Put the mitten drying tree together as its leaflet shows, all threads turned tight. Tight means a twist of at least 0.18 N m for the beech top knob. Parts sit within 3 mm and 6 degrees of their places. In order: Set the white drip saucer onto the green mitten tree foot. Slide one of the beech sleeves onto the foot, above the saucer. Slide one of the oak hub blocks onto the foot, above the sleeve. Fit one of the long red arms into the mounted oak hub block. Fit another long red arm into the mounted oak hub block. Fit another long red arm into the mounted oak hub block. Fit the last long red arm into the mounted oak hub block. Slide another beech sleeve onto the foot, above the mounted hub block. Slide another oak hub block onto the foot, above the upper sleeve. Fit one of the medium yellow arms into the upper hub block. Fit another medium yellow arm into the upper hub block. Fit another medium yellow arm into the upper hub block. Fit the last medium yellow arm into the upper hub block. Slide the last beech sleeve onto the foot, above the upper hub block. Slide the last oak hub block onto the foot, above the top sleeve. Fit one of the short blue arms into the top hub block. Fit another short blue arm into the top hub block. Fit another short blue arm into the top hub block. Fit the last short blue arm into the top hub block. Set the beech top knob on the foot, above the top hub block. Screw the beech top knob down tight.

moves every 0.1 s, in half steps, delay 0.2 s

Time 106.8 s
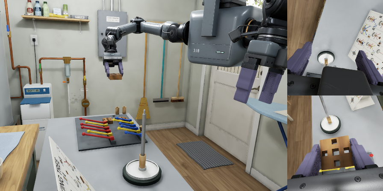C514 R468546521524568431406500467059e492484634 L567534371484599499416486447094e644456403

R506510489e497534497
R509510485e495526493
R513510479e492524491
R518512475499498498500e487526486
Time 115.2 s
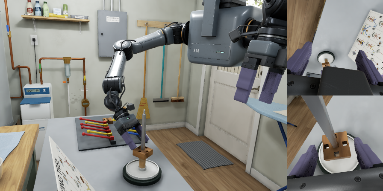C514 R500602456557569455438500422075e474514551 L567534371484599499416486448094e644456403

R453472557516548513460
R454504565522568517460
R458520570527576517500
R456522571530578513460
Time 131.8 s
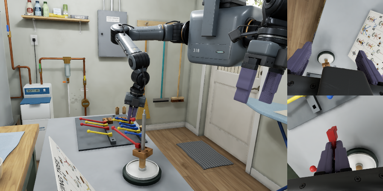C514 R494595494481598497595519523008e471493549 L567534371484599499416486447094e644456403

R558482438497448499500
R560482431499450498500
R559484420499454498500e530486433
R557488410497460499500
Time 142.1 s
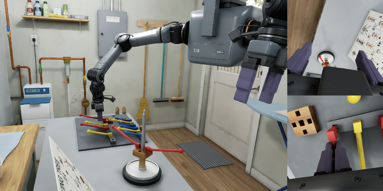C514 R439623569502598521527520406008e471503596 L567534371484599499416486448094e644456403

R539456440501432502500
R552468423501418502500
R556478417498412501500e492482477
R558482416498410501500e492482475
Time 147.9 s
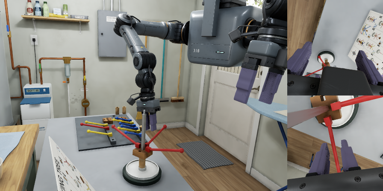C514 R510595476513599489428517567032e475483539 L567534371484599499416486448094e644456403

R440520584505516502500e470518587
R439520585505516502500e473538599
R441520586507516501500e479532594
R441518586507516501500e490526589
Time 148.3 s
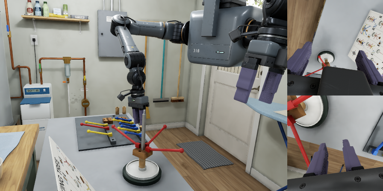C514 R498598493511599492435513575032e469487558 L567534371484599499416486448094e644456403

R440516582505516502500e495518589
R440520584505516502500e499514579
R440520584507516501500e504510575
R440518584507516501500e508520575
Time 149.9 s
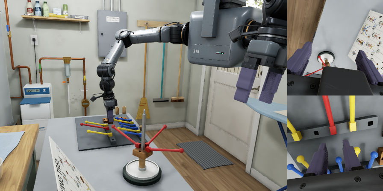C514 R458619551508600503468500595032e472500601 L567534371484599499416486448094e644457403

R497502499
R484506494
R469512489
R456518484
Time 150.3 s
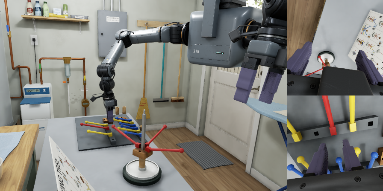C514 R457619551508600502468500595032e471500600 L567534371484599499416486448094e644457403

R451524482
R456530484
R472534490
R488532497501500502500
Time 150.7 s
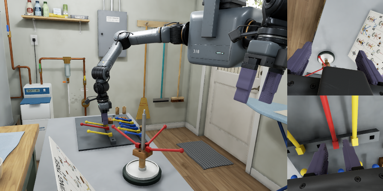C514 R447623547508600502468500595032e470504591 L567534371484599499416486448094e644457403

R497526499
R500516500
hold
hold
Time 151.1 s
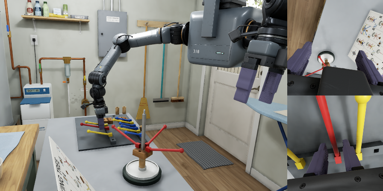C514 R445630546508600503468500595032e470507587 L567534371484599499416486448094e644457403

R500498500500500500468
hold
hold
hold
hold
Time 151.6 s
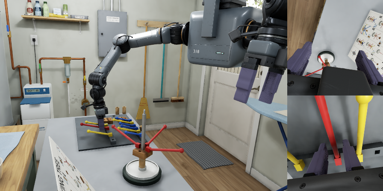C514 R445630546508600503468500595026e470507587 L567534371484599499416486448094e644457403

hold
hold
hold
R500488500
R497476499
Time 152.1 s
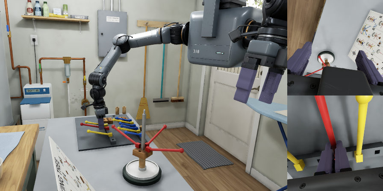C514 R445630547508600503468500595008e470507587 L567534371484599499416486448094e644457403

R497468499
R497466499
R498454494
R500442489
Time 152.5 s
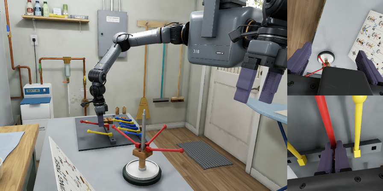C514 R444622546508600503468500595008e470504590 L567534371484599499416486448094e644457403

R512438462500494500500e496466495
R529442435501486502500e494466476
R540452415499484503500
R545464411498484501500
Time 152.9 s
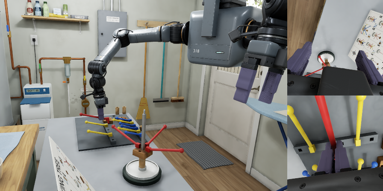C514 R447610538507600503463500593008e469497589 L567534371484599499416486447094e644456403

R546466410500482500500
R546464409499482503500
R545464407499482503500
R546466409499482503500e499484426
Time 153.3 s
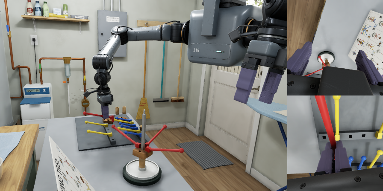C514 R457602518505600503451500587008e467495578 L567534371484599499416486447094e644456403

R545468407498482501500e504480424
R543468408498482501500
R539468403498482501500
R536472402499482503500
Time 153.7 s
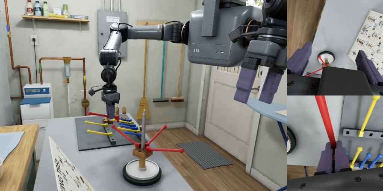C514 R468594495503600502438500579008e468491561 L567534371484599499416486448094e644456403

R531474400499482503500
R525480396498480501500
R511490393496480502500
R501500395497482503500
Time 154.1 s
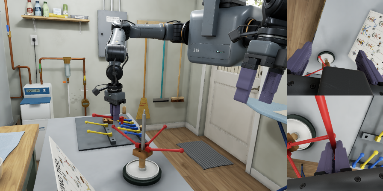C514 R474589476502600502429500570008e474490541 L567534371484599499416486447094e644456403

R501514406499486503500
R505526420498488501500
R513534453498492501500
R520532485
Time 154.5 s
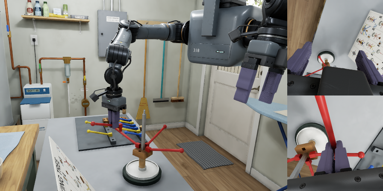C514 R475592455501600501421500561008e486493521 L567534371484599499416486447094e644456403

R512520502499498503500
hold
hold
R500500500
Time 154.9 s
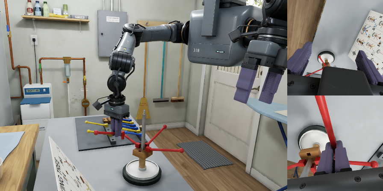C514 R478596453500600500420500560008e487496519 L567534371484599499416486448094e644456403

R504500498
R513502490
R529502481
R545504472
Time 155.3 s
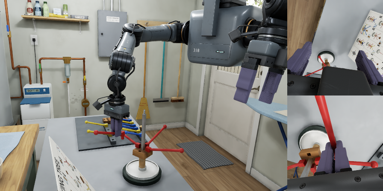C514 R480597451500600500420500560008e488496518 L567534371484599499416486448094e644456403

R554504464
R560506461
R558508462
R543516473
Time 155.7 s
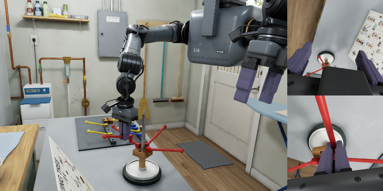C514 R490598445500600500420500560008e495498512 L567534371484599499416486448094e644456403

R525522483
R510522493
R504518498
R497514499
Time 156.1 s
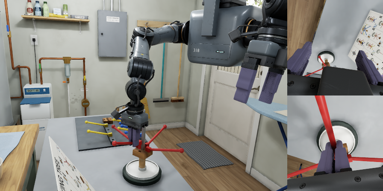C514 R497602440500600500420500560008e501502507 L567534371484599499416486448094e644456403

R500512500
R500508500
hold
hold
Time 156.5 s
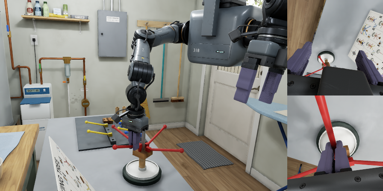C514 R496604440500600500420500560008e502503507 L567534371484599499416486448094e644456403

R500500500500502500500
hold
hold
R500506500
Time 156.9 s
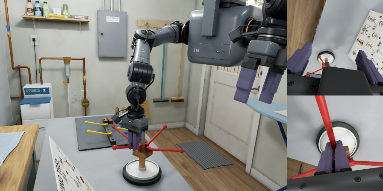C514 R496604440500600500420500560008e502503507 L567534371484599499416486448094e644456403

R500512500
R500516500
R500516500500500500518
hold
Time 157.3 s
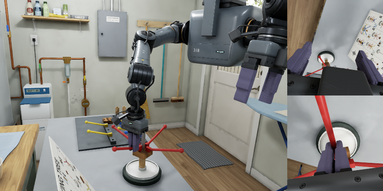C514 R496607440500600500420500560008e503505506 L567534371484599499416486447094e644456403

hold
R500500500
hold
hold
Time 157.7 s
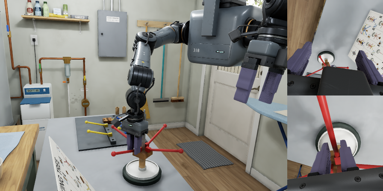C514 R496608440500600500420500560026e503506506 L567534371484599499416486448094e644456403

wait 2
R499480498
R496458495500502500500
R483436490498504501500
R473428492498508501520
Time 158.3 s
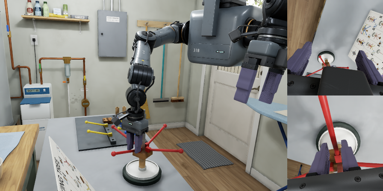C514 R496602440500600500421500561026e502503507 L567534371484599499416486448094e644456403

R458446524497522503500e449458539
R451470563493536505500
R446484588492542508500
R452488590491542510500
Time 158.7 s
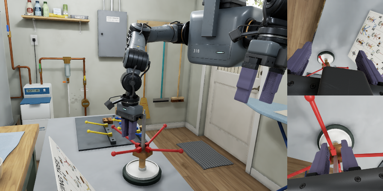C514 R486591448496600496435500576027e490495516 L567534371484599499416486448094e644457403

R457496592493542509500
R458500594495544509500
R460500593496544511500
R462502595498542512500
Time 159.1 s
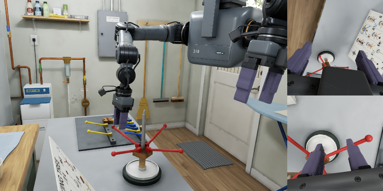C514 R477590466487599494459500591046e476494537 L567534371484599499416486448094e644457403

R465504596498542512500e475494569
R468506598498542512500e481494567
R471506600498544512500e483482562
R475510598500544511500e489484550
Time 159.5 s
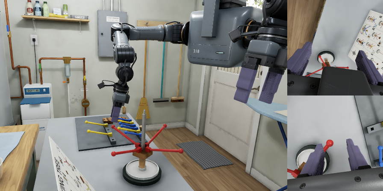C514 R469591487477597498490500600046e470493553 L567534371484599500416486447094e644456403

R476510602503542512500e491494550
R478510601503542512500e491484541
R481514604505544511500e494488537
R483514603505544511500e494500542
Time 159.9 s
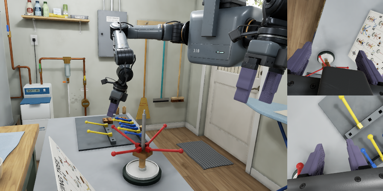C514 R464593509469595507523500597046e468490564 L567534371484599499416486448094e644456403

R486516604505542511500
R487516606507542510500
R488516603508542509500e498494527
R488516603508542509500e499488524
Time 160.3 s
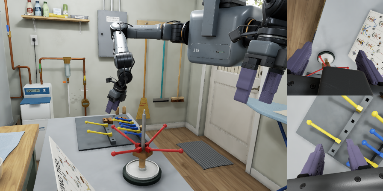C514 R460597535466591523557500582046e467491575 L567534371484599499416486448094e644456403

R488514603508544509500
R489516607510544509500
R490516604511542506500
R490514604511542506500
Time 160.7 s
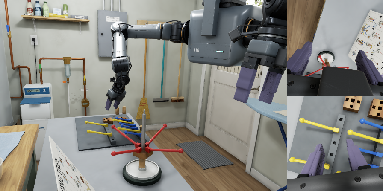C514 R458600559471587540581500559046e467491582 L567534371484599499416486447094e644456403

R490514604511542506500
R492514603511544506500
R492514603511544504500e508508534
R492514603512542502500
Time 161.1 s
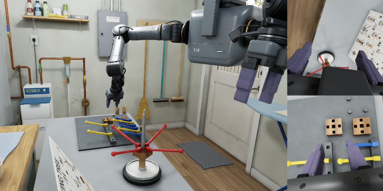C514 R456603579481583553594500533046e469494592 L567534371484599499416486448094e644456403

R491514602512542502500
R496514602512544502500
R496514602513542501500
R495514600513542499500
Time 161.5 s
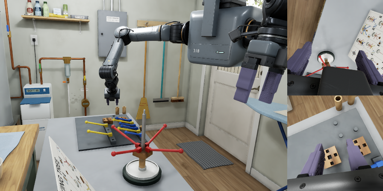C514 R455606602500577563600500501046e471497600 L567534371484599499416486448094e644456403

R495516600512542497500
R494518598512542497500
R497530584510536498500
R501544567506526498500
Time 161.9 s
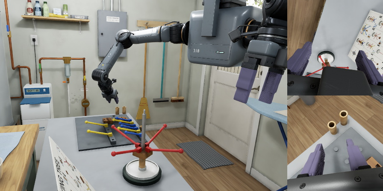C514 R453610624522571567595500468046e473502601 L567534371484599499416486448094e644456403

R503546542504514498500
R503538523503506501500
R501522508
hold
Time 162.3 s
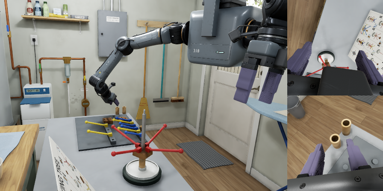C514 R454620635532568566590500456046e473513596 L567534371484599499416486448094e644456403

hold
hold
R507514512
R513528525
R519538535
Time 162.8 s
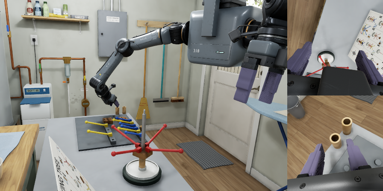C514 R454621636532568566590501456046e474514597 L567534371484599499416486448094e644456403

R518540538
R516534532e515530509
R509524522e513526510
R506512513
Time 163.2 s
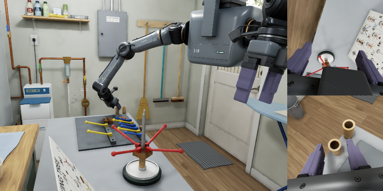C514 R458628643532568566590500456046e476521598 L567534371484599499416486448094e644456403

hold
hold
R499500498499500498460
R500500500499500498460
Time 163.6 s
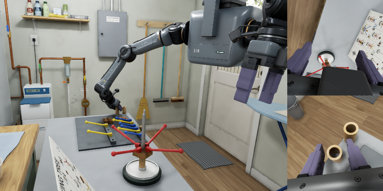C514 R459631645532568566590501456046e477522599 L567534371484599499416486447094e644456403

R500500500500500500460
hold
hold
hold
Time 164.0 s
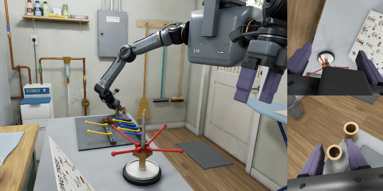C514 R459631645532568566590500456046e477522598 L567534371484599499416486448094e644456403

R500500500500500500468
hold
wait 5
R500482500
R499460498498498501500
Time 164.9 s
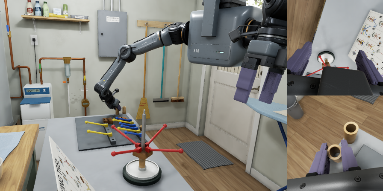C514 R459631645532568566590500456026e477522598 L567534371484599499416486448094e644456403

R495440489493494499500
R496434469487486495500
R491454432474472489500
R489480403462458483500
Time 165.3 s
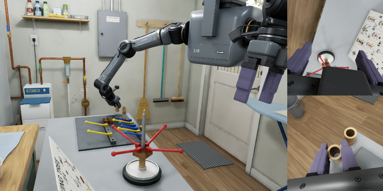C514 R458621643530571564591498460026e477509608 L567534371484599499416486448094e644456403

R489494387458452479500
R488498386459450476500
R491496387461448475500
R492494386464446476500e488486481
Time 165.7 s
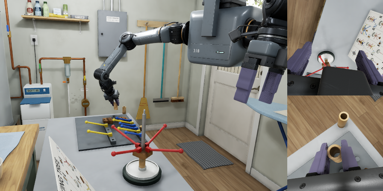C514 R456616618521585549597476499026e477502613 L567534371484599499416486447094e644456403

R495492387465446478500e486486478
R497488386465446480500
R501484386464446483500
R504480387465444485500
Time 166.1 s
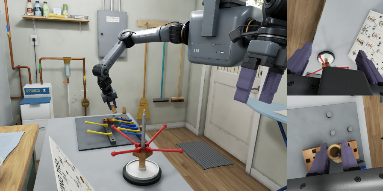C514 R455615596519592535585467540026e475499609 L567534371484599499416486448094e644456403

R507476388466444486500
R509474389467442488500
R512472390467442490500
R514470392466442493500e491482480
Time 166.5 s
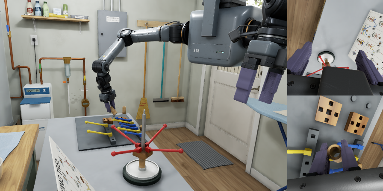C514 R456610571518597518555475579026e473497606 L567534371484599499416486448094e644456403

R516468391465440493500
R520466394465440495500
R525464396466440497500
R528460397467438499500
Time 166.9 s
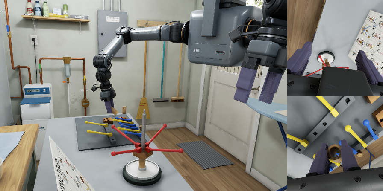C514 R459603547519598502512496599026e471494601 L567534371484599499416486448094e644456403

R530458398466436502500
R534458403466438502500e493484475
R536456406465438504500e494484476
R538454410463438505500e493486479
